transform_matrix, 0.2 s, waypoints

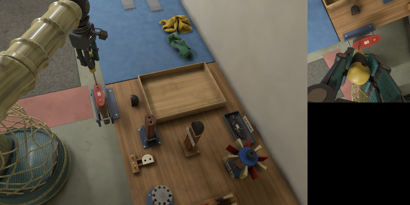R 621 88 312, 1 -1 -100, -36 -93 0, 30. Base. Camera 821 -524 983, 5 53 -85, 100 -2 5
matrix: 0.932 -0.362 0.011 0.621 -0.362 -0.932 -0.009 0.088 0.014 0.004 -1.000 0.312; gripper: 0.030
base: 0.000 0.000 0.000

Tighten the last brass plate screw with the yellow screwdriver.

matrix: 0.663 -0.749 0.005 0.621 -0.749 -0.663 -0.005 0.089 0.007 0.000 -1.000 0.305; gripper: 0.000
